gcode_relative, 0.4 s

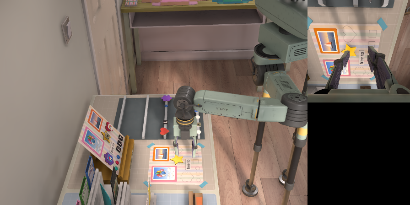R 665 160 43, 0 0 -100, -93 37 0, 50. Base. Camera 1050 1100 1031, -22 -77 -60, -95 32 -6

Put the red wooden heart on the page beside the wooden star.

G91 G1 X11.7 Y-66.1 Z15.8 A0.0 B0.0 C0.0 S45.7
